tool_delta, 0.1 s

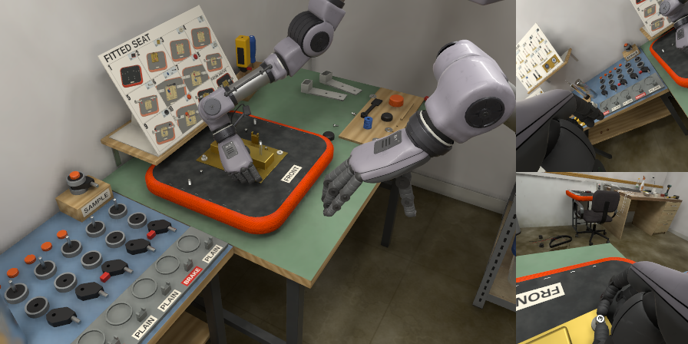R -30 835 1037, 40 91 14, 21 6 -98, 1, tips 16 35 108, 22 58 110, 5 44 72, -11 40 64, -27 37 58. L 155 494 542, -2 100 -8, 97 0 -25, 96, tips 15 12 123, 26 -105 124, 5 -106 125, -16 -106 122, -40 -102 103. Base. Camera 893, -2 62 79, 100 3 0

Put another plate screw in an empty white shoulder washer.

R500500501500500500502t500499500i500501500m500500500r500500501l500500501 L500500500t500500500i500500500m500500500l500500500 B500500500
